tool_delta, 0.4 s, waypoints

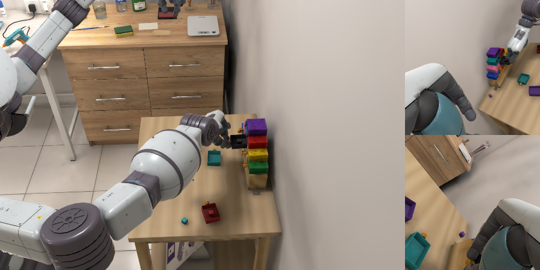R 73 902 921, 47 87 13, 5 -17 98, 1, tips 20 43 153, 25 72 155, 8 56 80. L -119 626 1298, 0 100 0, -84 0 55, 12, tips 21 -36 153, 23 -81 155, 9 -54 93. Base. Camera 1834, 0 69 72, 100 1 0

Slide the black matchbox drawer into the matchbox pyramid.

R479507514500500500499t501505498i500496499m500500500 L500500500500500500501t500500500i500500500m500500499 B500500500
